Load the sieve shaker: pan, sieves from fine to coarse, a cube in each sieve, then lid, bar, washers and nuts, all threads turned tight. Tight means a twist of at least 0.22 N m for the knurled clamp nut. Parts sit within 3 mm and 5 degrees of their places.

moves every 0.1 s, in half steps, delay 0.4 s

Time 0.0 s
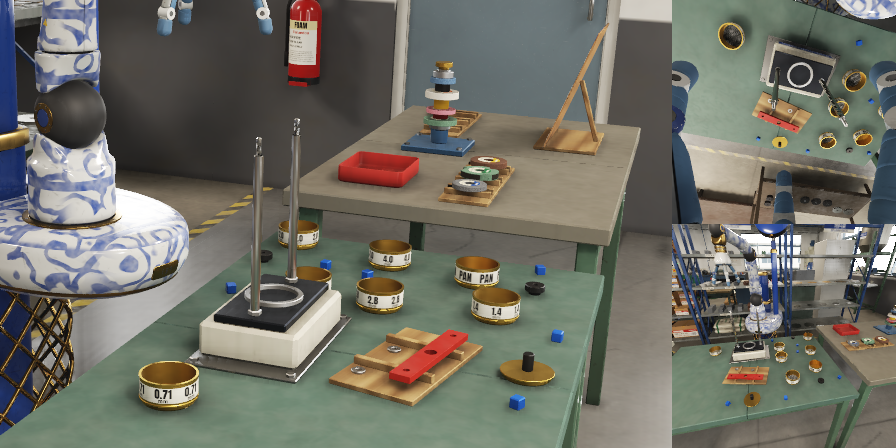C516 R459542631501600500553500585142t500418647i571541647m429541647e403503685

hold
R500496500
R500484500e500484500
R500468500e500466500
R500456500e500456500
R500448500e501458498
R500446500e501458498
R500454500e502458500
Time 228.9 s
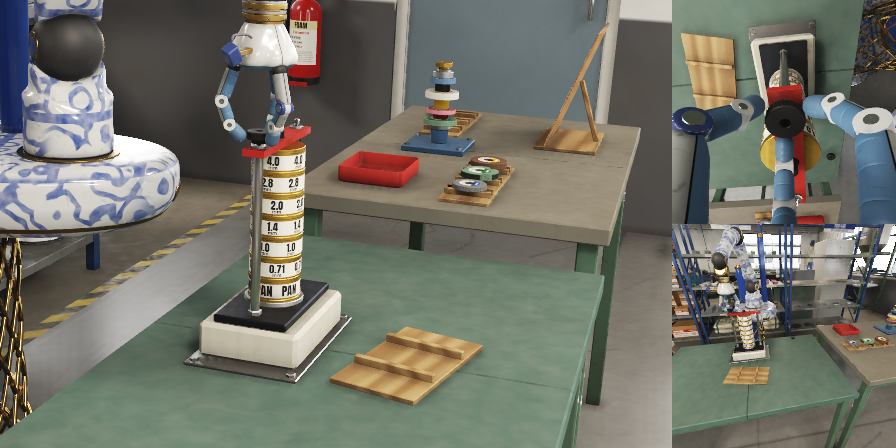C516 R479578625500600500439500579038t500473647i523514647m477514647e416479662

R500500500500556500500t500503498i498499499m501499499
R500500500500596500500t500508497i491496497m506496497
R498500500498616500500t500512495i486493494m511493494
R499500502498620500500t500515494i482491492m515490492
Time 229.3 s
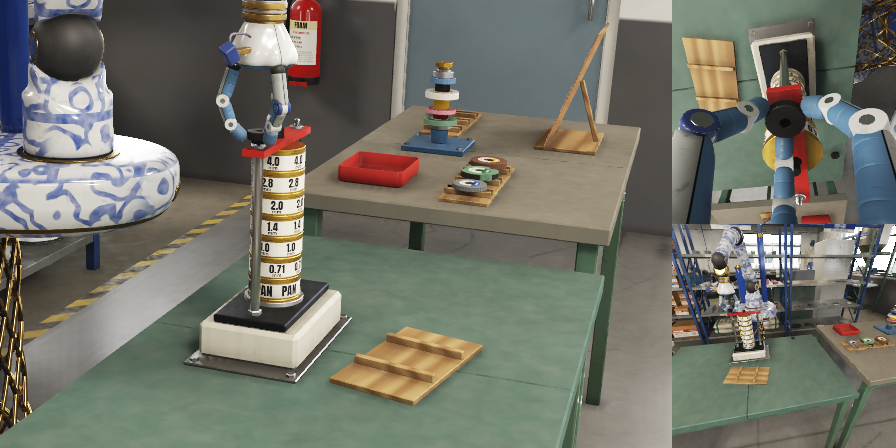C516 R479577625500600500442500582031t500477648i522512647m480512647e416479662

R500500502500622500500
R500500502500620500500i484491492m514492493
R500500502500620500500
R500500502500618500500
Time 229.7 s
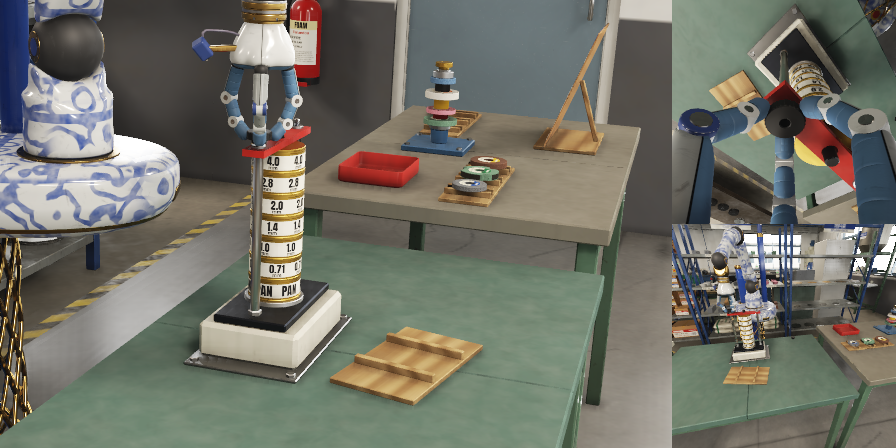C516 R479577625500600500497500600029t500478647i521512647m481511647e417479663

R500500502500620500500
R501500504500622500500e500500500
R501500504500618500500
R502500501500618500500
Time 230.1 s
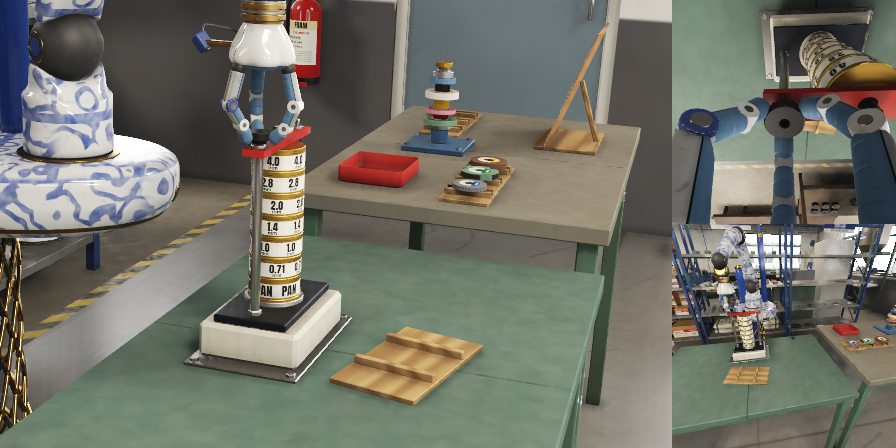C516 R478578625500600500582500558028t500478647i520511647m481511646e418479665

R503500503500620500500
R502500501500618500500
R502500501500618500500
R502500501500620500500i486490493m516492492
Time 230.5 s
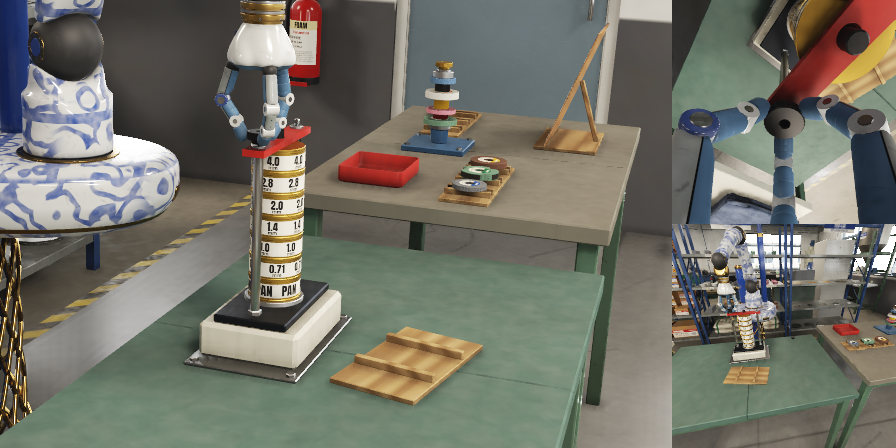C516 R478578625500600500597500474028t500478647i520511646m481510646e418479665

R502500501498622500500
R502500501498620500500
R502500501498618500500
R502500500500620500500
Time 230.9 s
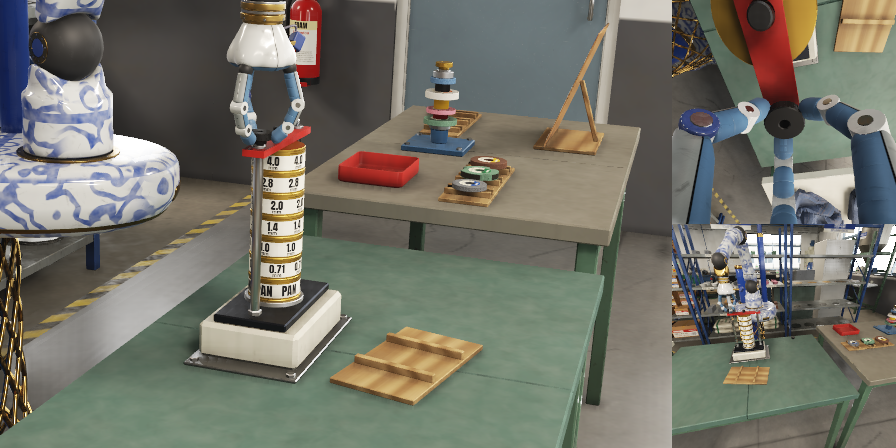C516 R478578625500600500543500410028t500478647i519512646m481511646e419479667

R502500500500620500500
R502500500498618500500
R502500500498620500500
R502500500498620500500
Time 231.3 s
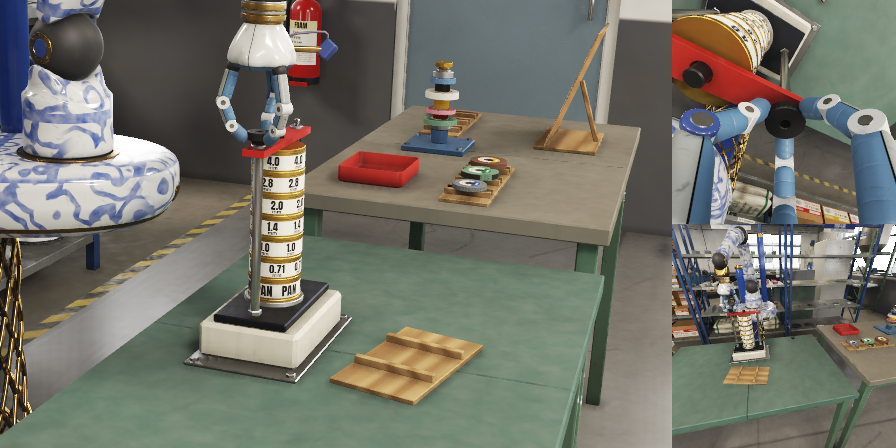C516 R478578625499600500468500405028t500479647i520512646m481511646e420479668

R502500500498620500500e500500500
R500500500498612500500
R500500498500572500500m514489492
hold
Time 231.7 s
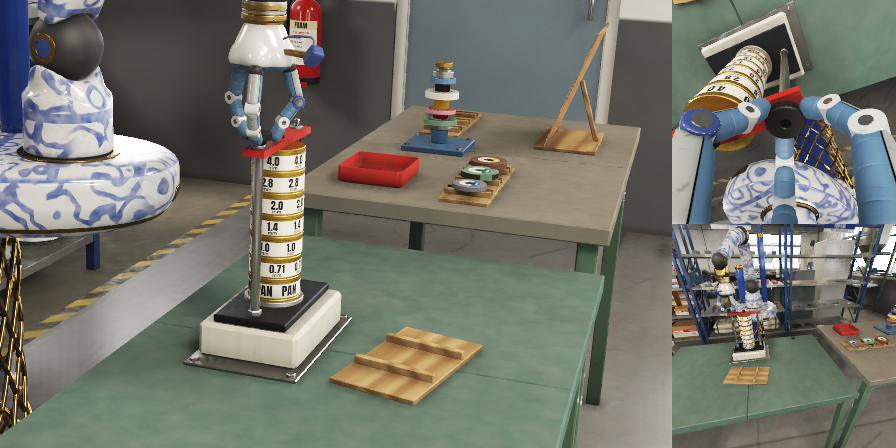C516 R479578625500600500403500474028t500479647i520512647m481512646e421479669

R500500500500504500500t500511496i487491494m512491494
Rt500509496i489492495m510492495
hold
Rt500507497i491494496m507494496
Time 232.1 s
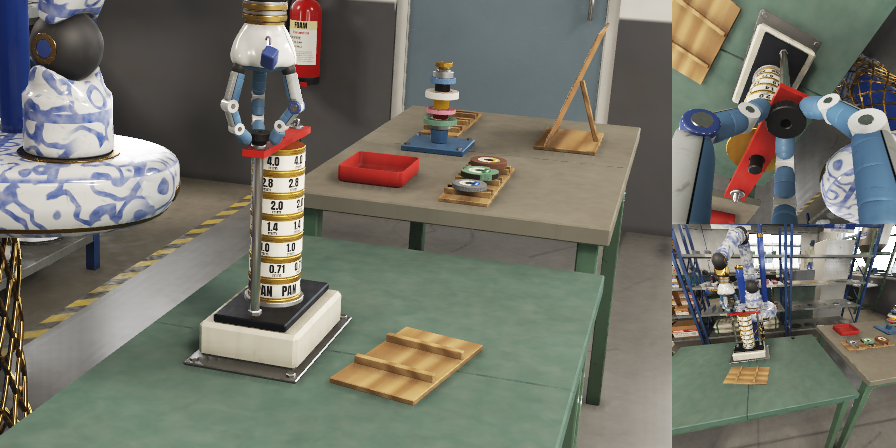C516 R479578625500600500407500537028t500479647i521512647m482512646e422479670

R500500500500498500500t500503499i497498499m503498499
R500500500500496500500t500499500i501500500m500501500
R500500500500490500500i501501500m499501500
R500500500500480500500t500498500i501501500m499501500
R500500500500444500500t500498500i502501500m498501500
R500500500500404500500t500497500i503501500m497502500
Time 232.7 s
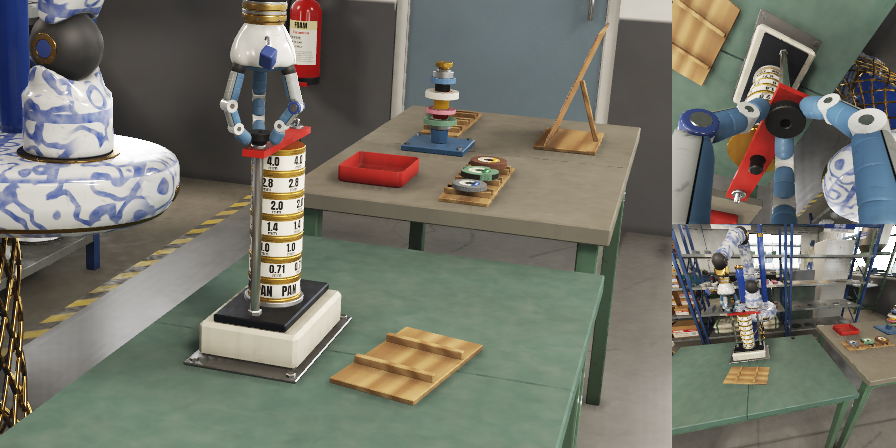C516 R479578625500600500407500537029t500478647i521512647m481512646e422479670

R500500500502384500500
R500500500502380500500t500498500i500500499m499500500
R500500500500382500500i499500500
R500500500500380500500
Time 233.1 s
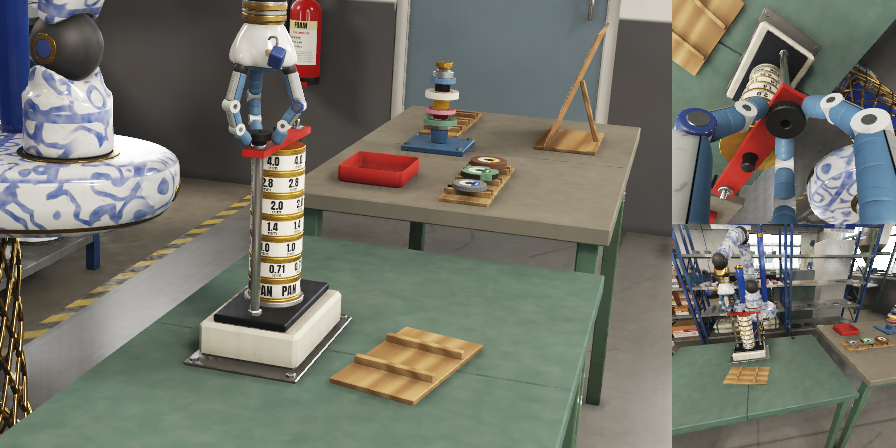C516 R479578625500600500403500525033t500476647i523513647m479513647e421479670

R500498500502382500500i499500500m499500500
R500500498502380500500
R500500500500380500500
R500500502500380500500
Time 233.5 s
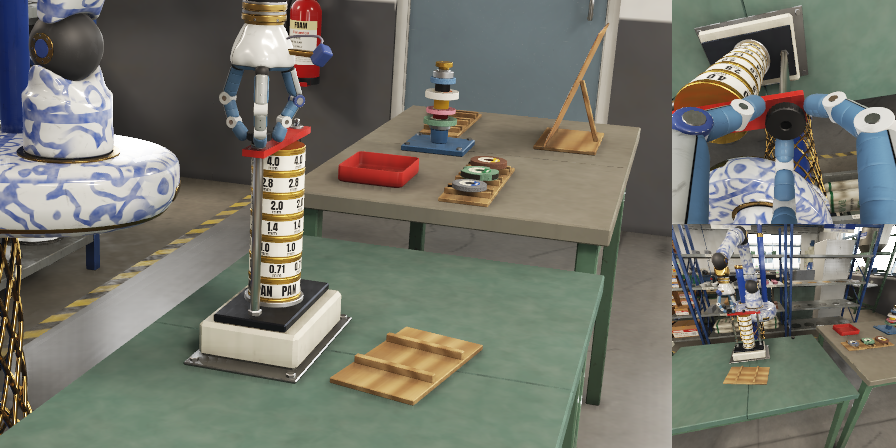C516 R479578625500600500416500446038t500473647i524514647m477514647e421479669

R500498500500380500500
R500500498502380501500
R500500500502380501500
R500500500500380500500
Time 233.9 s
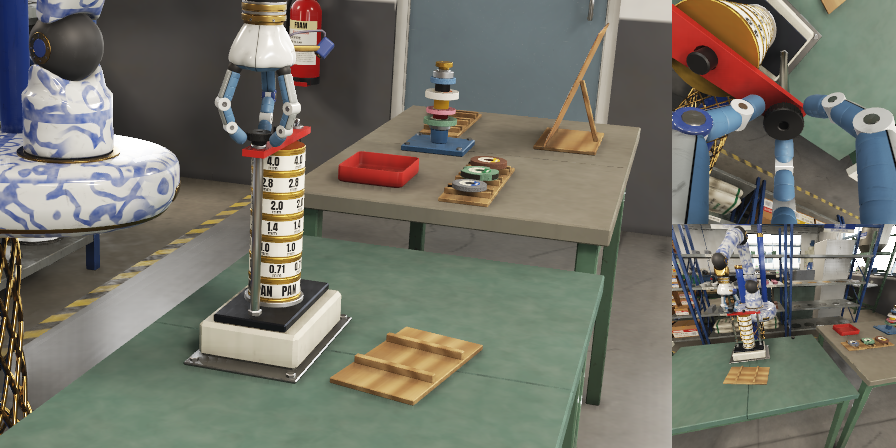C516 R479578625500600500498500400038t500473647i523514647m476514647e420479668

R500500500500380500500
R500500500502380500500
R500500500502380500500
R500498500500380500500
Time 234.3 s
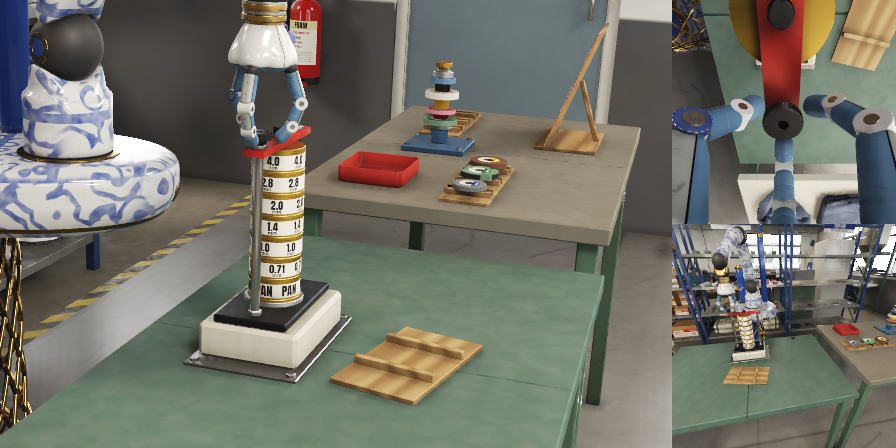C516 R479578625500600500575500434038t500473647i523514647m476514647e419479666

R500498500500380500500
R500500500500380500500e493500487
R500500500502380500500
R498500500502380500500
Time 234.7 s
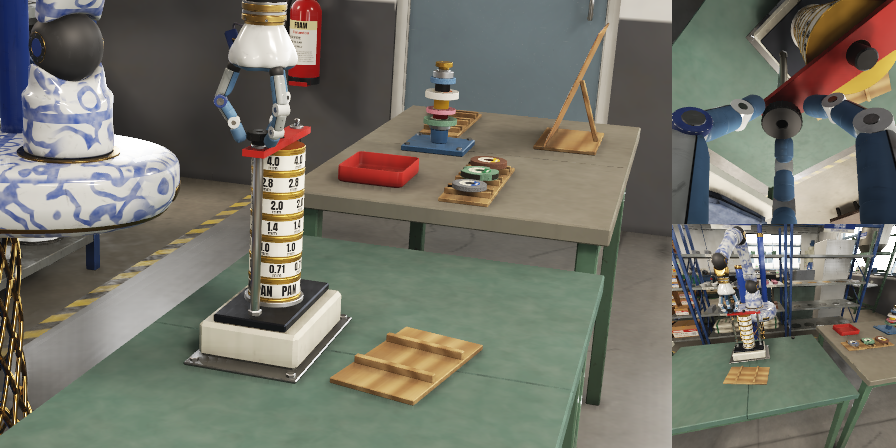C516 R479578625500600500599500515038t500473647i523514647m476514647e419479665

R500500500500382500500
R500500500500382500500
R500498500500382500500
R500498500500388500500
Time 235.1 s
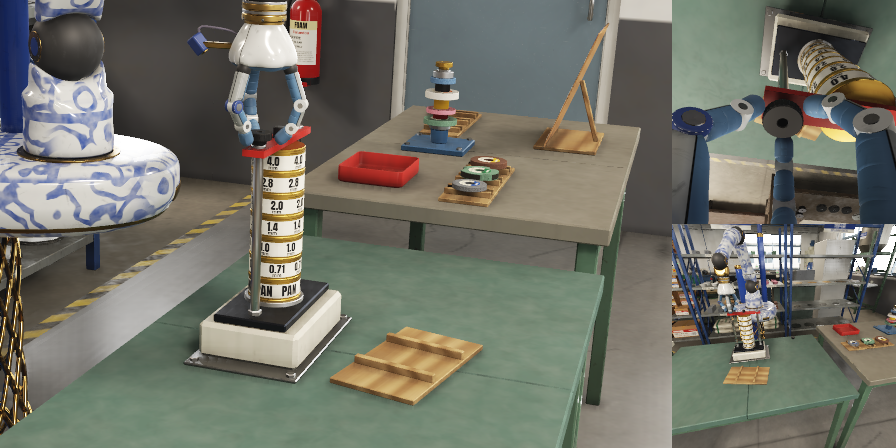C516 R479578625500600500551500586038t500473647i523514647m476514647e417479663

R500500500500430500500
R500500500502472500500
hold
hold
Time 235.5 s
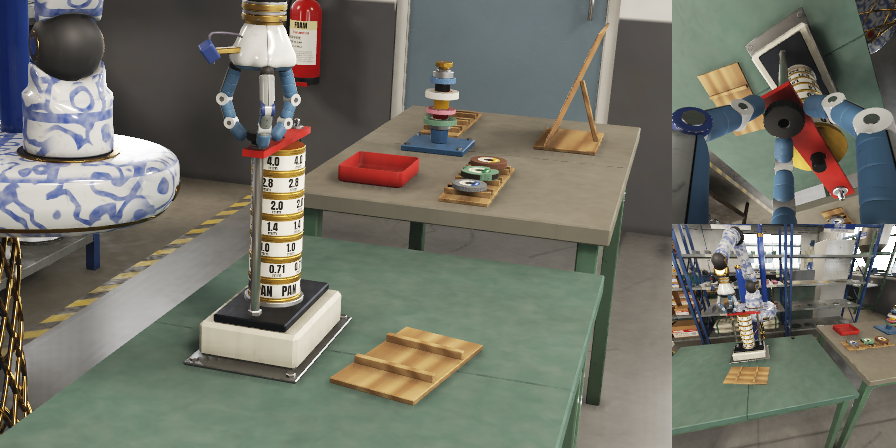C516 R479578625499600500467500595038t500473647i523514647m476514647e416479662

Rt500504500i498498500m503499500
R500500500500504500500t500506500i496497500m504497500
R500500500500510500500t500506500i496497500m504497500
R500500500500520500500t500501499i498499500m504497500
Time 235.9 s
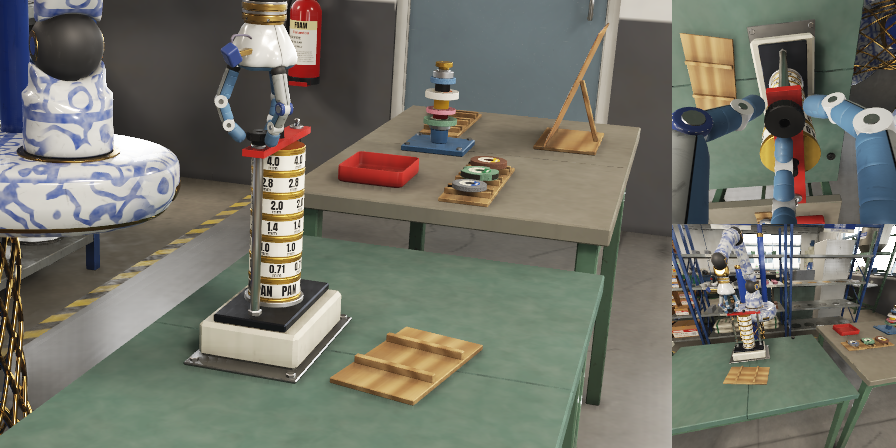C516 R479578625499600500439499580038t500473647i523514647m476514647e416479661

R500500500498556500500i500500499m505498500
R500500500498596500500t500505498i495498498m503499498
R500500500500616500500t500510497i489495496m508495496
R500500500500620500500t500515495i484492493m512491493
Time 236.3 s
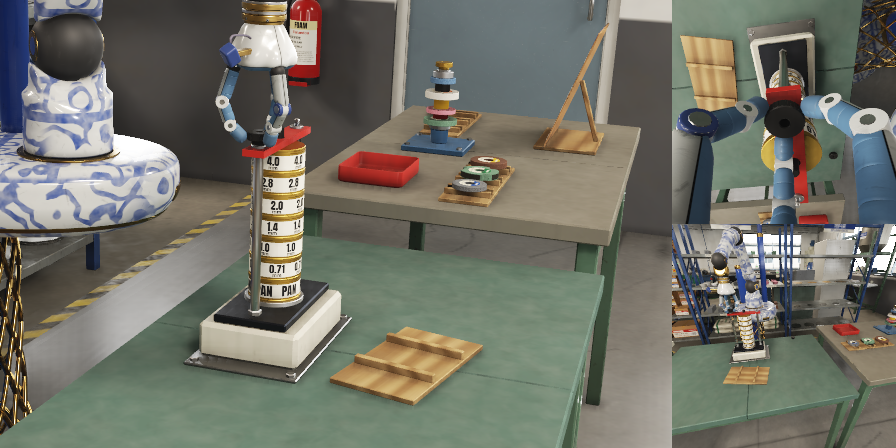C516 R479578625500600500441499581032t500477647i522512647m479512647e416479661

R500500502498620500500t500515494i483491492m514490492
R500500502498620500500
R500500502500620500500m513490493
R500500502500620500500i485491493
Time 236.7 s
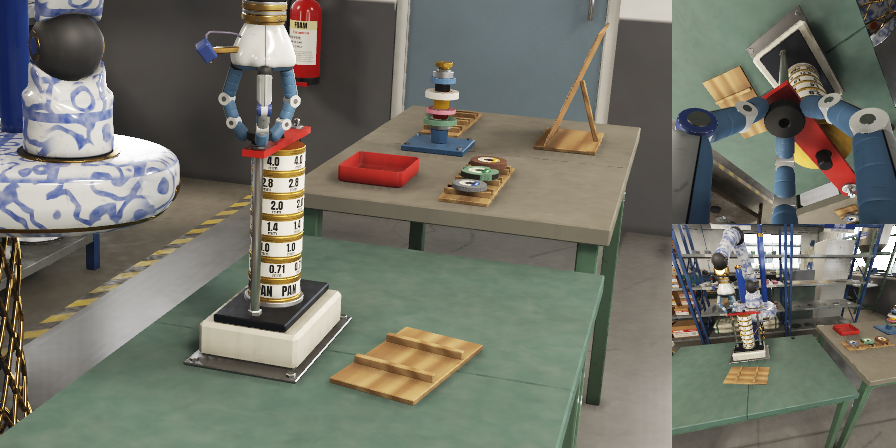C516 R479578625500600500497500600030t500477647i521512647m482512647e417479663

R500498502500622500500
R500500502500618500500
R500500502500618500500
R502500501500620500500e500502500
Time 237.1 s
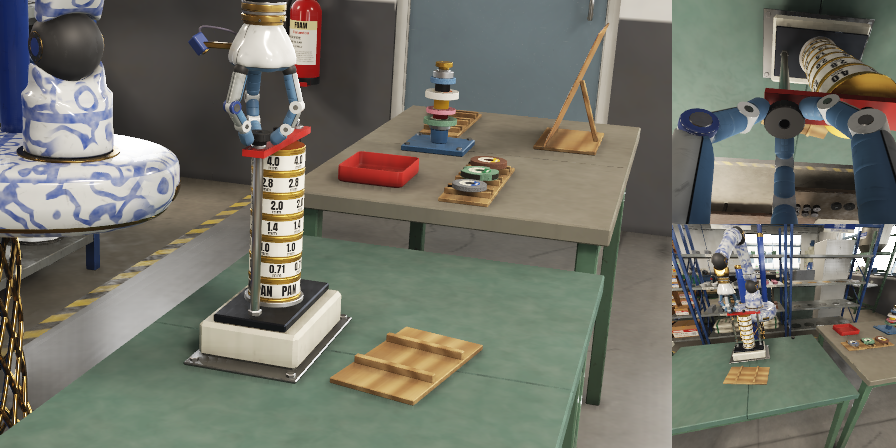C516 R479578625500600500567500574028t500478647i520511646m482511646e418479665

R502500501500620500500
R502500501498622500500
R502500501498620500500
R502500501500620500500i487490493m515490492
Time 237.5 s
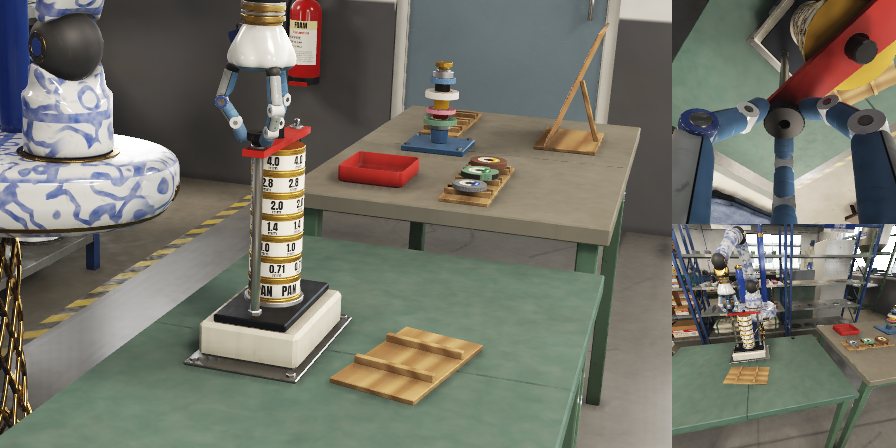C516 R478578625500600500599500486028t500478647i519512646m481511646e419479666

R502500501500620500500
R502500501498620500500
R502500501498620500500
R502500501498620499500
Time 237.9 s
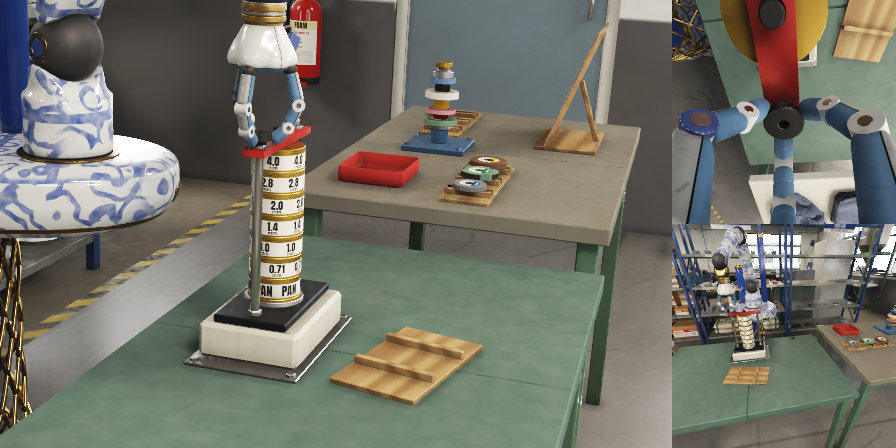C516 R478578625499600500561500421028t500478647i519512646m481511646e419479667

R502500500498620500500
R502500500498620500500i487489493
R502500500498618500500
R502500500498620499500
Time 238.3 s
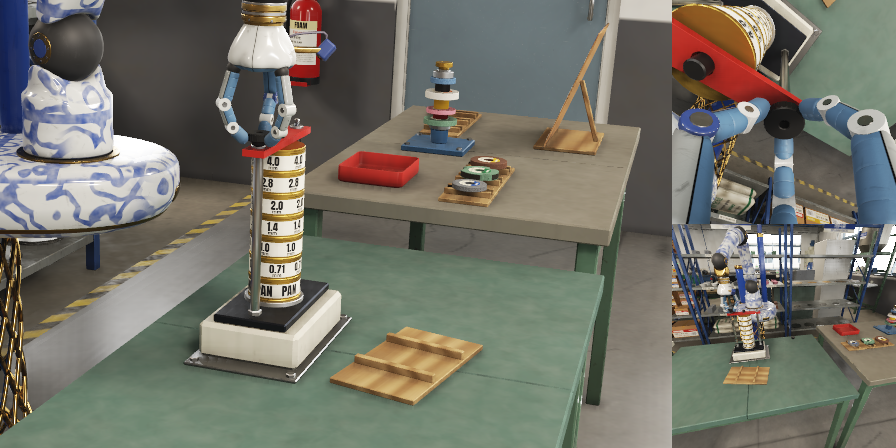C516 R478578625499600500468500405028t500478647i519512646m481511646e421479668

R502500500500620500500
R500500500500614500500e500500500
R500500500498572500500
R500500500498528500500
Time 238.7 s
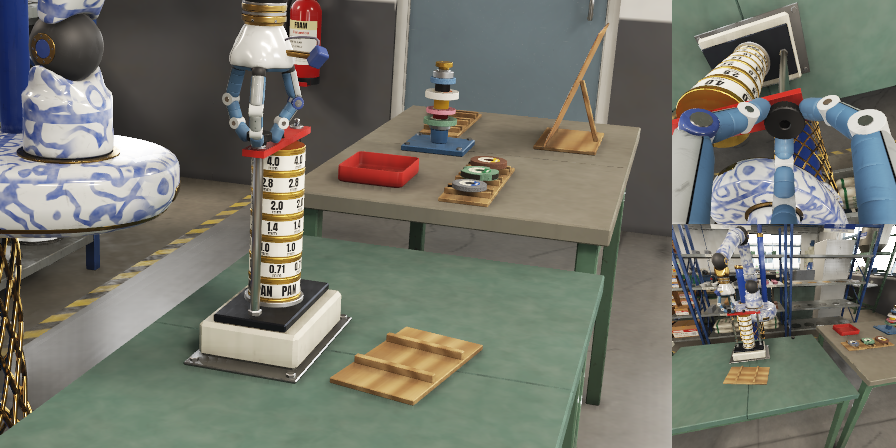C516 R478578625500600500407500463028t500479647i520512646m481511646e422479669

R500500500500504500500t500511495i489490494m512490493
Rt500510497i491492496m509491495
Rt500507497i493494497m507493496
R502500500500498500500t500503499i497498499m503498499
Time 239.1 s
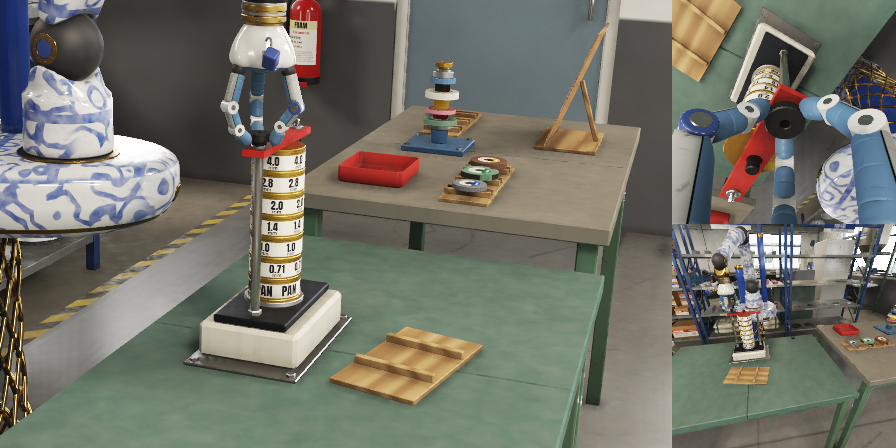C516 R479578625500600500405500533028t500479647i520512646m481512646e422479670

R502500500500496500500t500500499i500501500m500501500
R500500500500492500500t500499500i501500500m499501500
R500500500500480500500t500498500i501500500m499501500
R500500500500442500500t500498500i502500500m498501500
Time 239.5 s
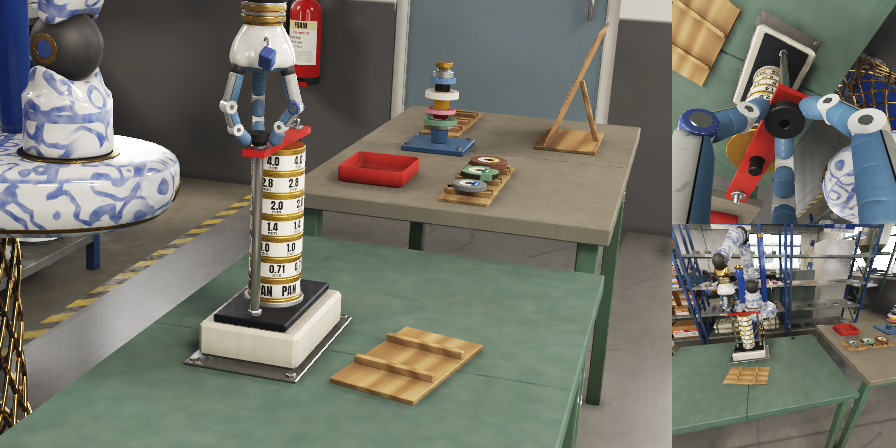C516 R479578625500600500407500537029t500478647i520511647m481511646e422479670

R500500500500404502500t500497500i503501500m498501500
R500500500502386501500
R500500500502380500500t500498500i500500499m498500500
R500498500502380500500
